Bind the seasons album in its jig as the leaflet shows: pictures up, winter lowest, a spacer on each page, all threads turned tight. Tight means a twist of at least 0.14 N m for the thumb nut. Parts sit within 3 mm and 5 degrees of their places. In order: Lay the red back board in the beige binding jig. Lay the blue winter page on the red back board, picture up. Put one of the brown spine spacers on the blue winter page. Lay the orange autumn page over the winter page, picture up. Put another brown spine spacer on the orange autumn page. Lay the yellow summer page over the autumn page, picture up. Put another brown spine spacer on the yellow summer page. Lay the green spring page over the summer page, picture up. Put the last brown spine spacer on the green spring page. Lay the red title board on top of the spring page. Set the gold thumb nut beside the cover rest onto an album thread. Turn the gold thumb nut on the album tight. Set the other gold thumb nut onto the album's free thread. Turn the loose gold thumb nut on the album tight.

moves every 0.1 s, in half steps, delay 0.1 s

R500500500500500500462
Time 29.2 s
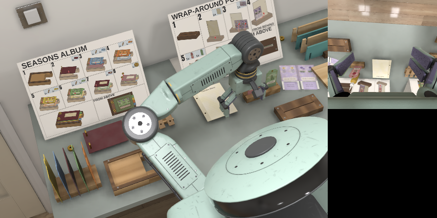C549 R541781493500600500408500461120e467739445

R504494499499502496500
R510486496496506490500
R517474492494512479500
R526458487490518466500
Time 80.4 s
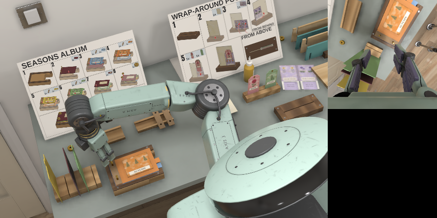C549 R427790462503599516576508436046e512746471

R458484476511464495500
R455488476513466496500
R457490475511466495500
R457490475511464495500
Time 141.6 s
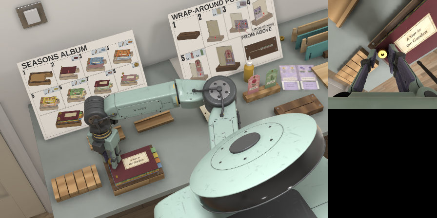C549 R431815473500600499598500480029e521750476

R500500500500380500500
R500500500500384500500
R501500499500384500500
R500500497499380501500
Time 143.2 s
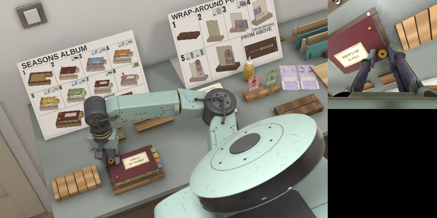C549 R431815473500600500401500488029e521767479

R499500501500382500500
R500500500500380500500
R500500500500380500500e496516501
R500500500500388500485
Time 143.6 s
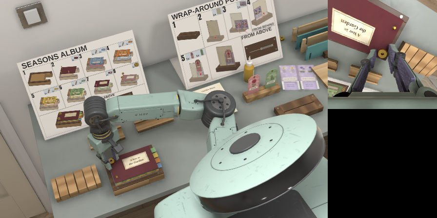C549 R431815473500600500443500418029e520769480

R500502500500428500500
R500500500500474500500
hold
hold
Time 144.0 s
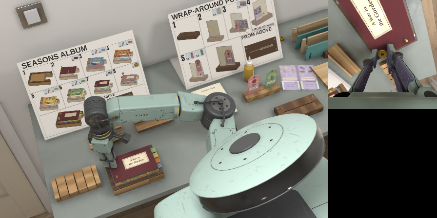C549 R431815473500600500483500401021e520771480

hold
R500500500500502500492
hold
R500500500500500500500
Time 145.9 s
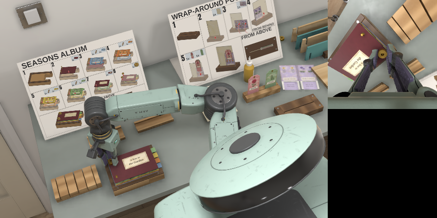C549 R431815473500600500421500561020e522757478

R500500500501620499500e500486497
R500500500501618499500
R500500500500618500500e500490497
R500500500500618500500
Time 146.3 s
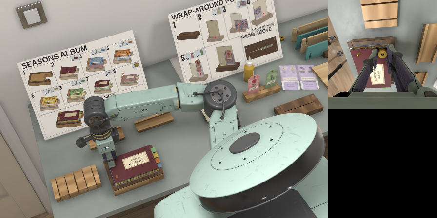C549 R431816473500600500494500600020e522754477

R500500500500620500500
R500500500500620500500
R501500499500620500500
R501500499499620499500
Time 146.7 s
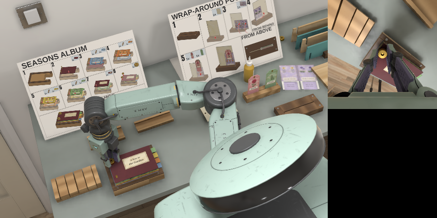C549 R431816473500600500572500569020e522749475

R500500500499618499500e497482494
R500500500501620499500e499502501
R500500500501618499500e498512504
R500500500500616500500
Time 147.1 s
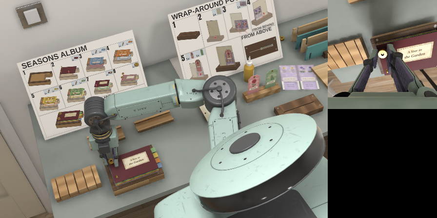C549 R431816473500600500599500489020e521748475

R500500500500616500500e500500500
R500500500500616500500e500506503
R500500500499612499510
R500500500500574500508
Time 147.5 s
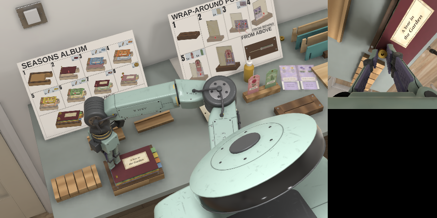C549 R431816473500600500559500419020e521747475

hold
R500500500500504500500
R500500500500492500500
R500500500500452500500
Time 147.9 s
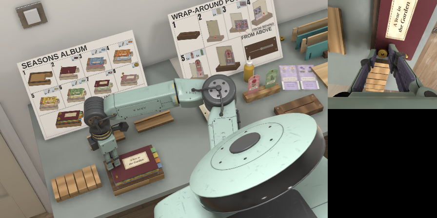C549 R431816473500600500550500414028e521746475

R500500500500408500500
R500500500499388501500
R500500500500384500500e501536510
R500500500500382500500
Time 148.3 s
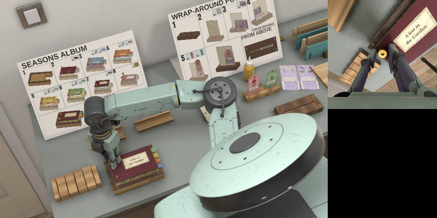C549 R431815473500600500596500471028e522752476

R500500500500382500500
R500500500500380500500
R500500500500382500500
R500502500500382500500
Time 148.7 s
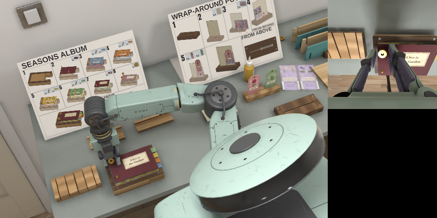C549 R431815473500600500584500554028e522757478

R500502500500382500500
R501500499500382500500
R501500499500382500500
R500500500500382500500
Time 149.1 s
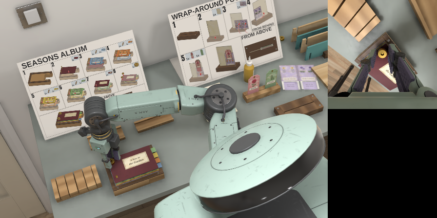C549 R431816473500600500515500599028e521761478

R500500500500380500500
R500500500500380500500e498526504
R500500500500380500500
R500500500500380500500
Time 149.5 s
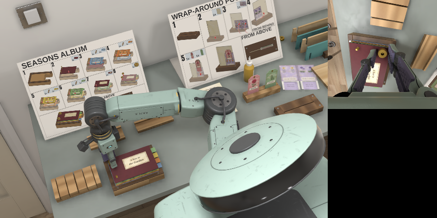C549 R431816473500600500434500575028e521765479

R500500500500382500500
R500500500500380500500
R500500500500384500500
R500500500500384500500
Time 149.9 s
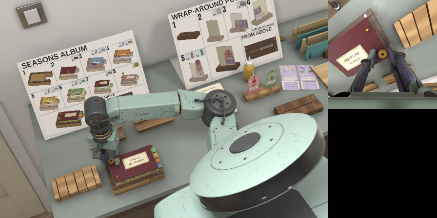C549 R431816473500600500400500499028e521768479

R500500500500382500500
R499500501500382500500e501486499
R499500501500382500500
R500500500500382500500
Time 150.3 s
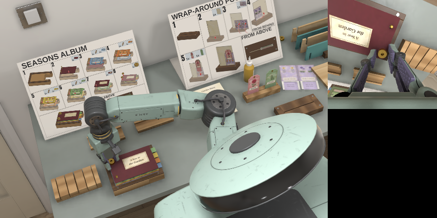C549 R431815473500600500435500424028e521767479

R500500500500390500485
R500500500500428500500
hold
R500500500500496500500
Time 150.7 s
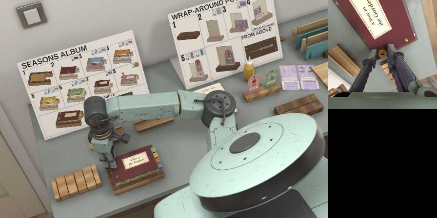C549 R431815473500600500483500402021e520768479

hold
hold
R500500500500500500492
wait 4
R500500500500548500500
R500500500500596500500
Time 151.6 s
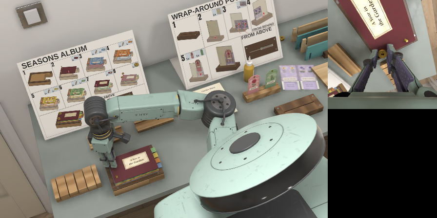C549 R431816473500600500481500402020e520768479

R500500500500618500500
R500500500500618500500
R500500500500618500500
R500500500500620500500
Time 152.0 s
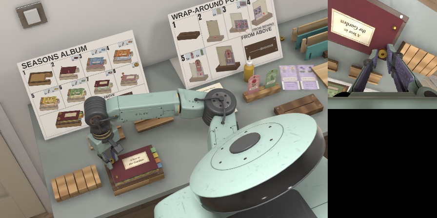C549 R431816473500600500414500450020e521765479

R500500500500618500500
R500500500500618500500
R500500500499620499500
R500500500499618499500
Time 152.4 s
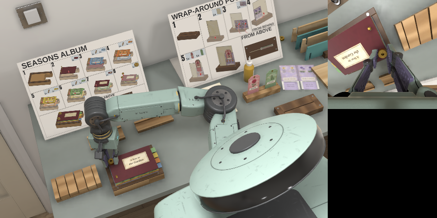C549 R431816473500600500405500532020e521761478

R500500500501620499500
R500500500501620499500
R500500500500620500500
R500500500500616500500
